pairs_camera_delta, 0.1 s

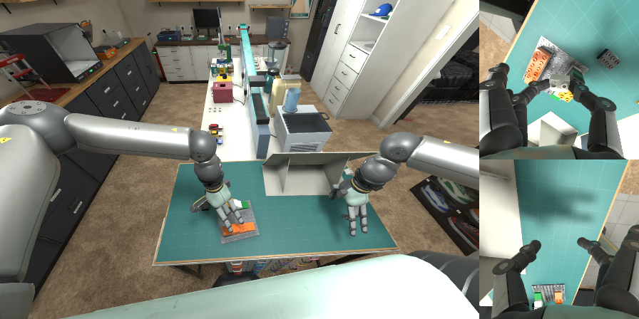R 383 180 619, 0 65 76, 23 74 -64, 59, tips 0 -39 145, 23 102 129, 0 38 146, -23 102 129. L -68 187 602, 8 71 69, -65 -49 58, 24, tips 0 22 144, 23 -83 143, 0 -20 146, -23 -86 142. Base. Camera 720, 0 -65 -76

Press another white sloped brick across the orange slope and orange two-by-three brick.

R: position x=+0 y=+0 z=+0 grip=+1 thumb thumb_x=+0 thumb_y=-1 thumb_z=+0 index index_x=+0 index_y=-1 index_z=+1 middle middle_x=+0 middle_y=+0 middle_z=+0 ring ring_x=+0 ring_y=+0 ring_z=+0 | L: position x=+46 y=+28 z=-2 rotation rx=+0.0 ry=+10.3 rz=+12.1 grip=-15 thumb thumb_x=+0 thumb_y=-31 thumb_z=-15 index index_x=+0 index_y=+3 index_z=+2 middle middle_x=+0 middle_y=+43 middle_z=-26 ring ring_x=+0 ring_y=-3 ring_z=-2 | base forward=+0 left=+0 turn_left=+0.0
